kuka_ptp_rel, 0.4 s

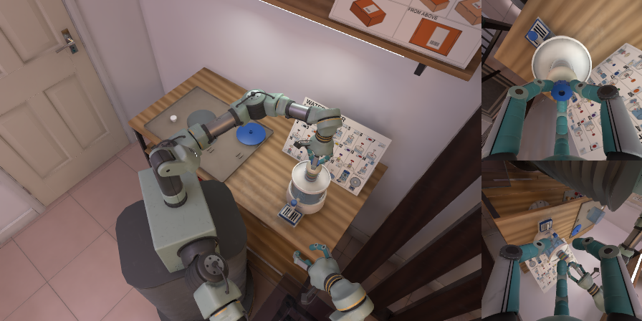R joints 60 79 -42 120 -74 91 103, 354 -250 298, -1 77 -64, -1 64 77, 40, tips 0 -28 147, 24 14 147, -24 14 147. L joints 100 16 -83 72 -129 128 117, 568 73 276, 0 0 -100, -26 97 0, 27, tips 0 22 146, 19 -12 146, -18 -10 146. Torso joints 343. Base. Camera 57 -494 1268, 20 55 -81, 94 -35 -2

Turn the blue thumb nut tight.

L: PTP_REL {A1 3.13, A2 0.10, A3 -6.04, A4 0.10, A5 7.91, A6 -6.07, A7 -42.99}
L: GRIP(11.7)
L: SET_thumb({thumb_x 0.0, thumb_y -2.2, thumb_z -0.8})
L: SET_index({index_x -3.1, index_y 2.3, index_z -2.0})
L: SET_middle({middle_x 4.2, middle_y 2.2, middle_z -2.5})
